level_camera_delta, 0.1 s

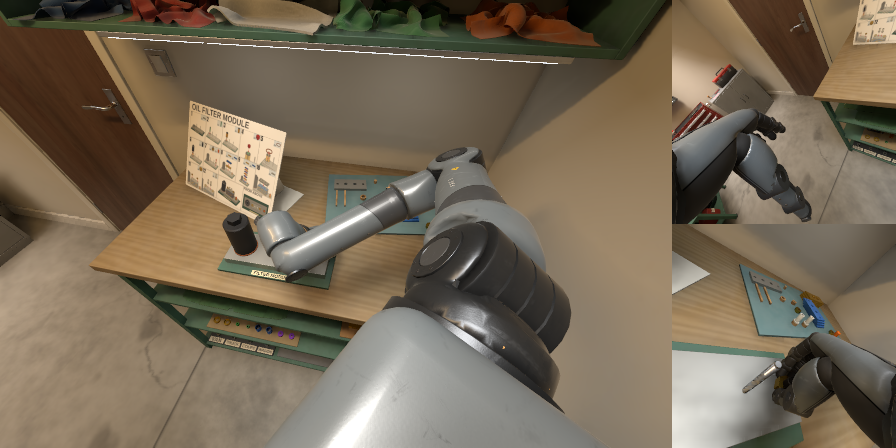R -51 575 405, -1 100 0, 72 0 69, 15, tips 16 31 123, 25 61 123, 6 64 124, -13 42 57. L -548 369 48, 0 100 0, 74 0 -67, 96, tips 17 13 122, 29 -106 123, 6 -107 125, -18 -107 121. Base. Head -48 48. Camera 624, 0 74 67, 100 0 0

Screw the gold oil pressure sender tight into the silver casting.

R500502502500531499485t506528489i499491497m500488495r500501499 L500500502500500500500 B500500500
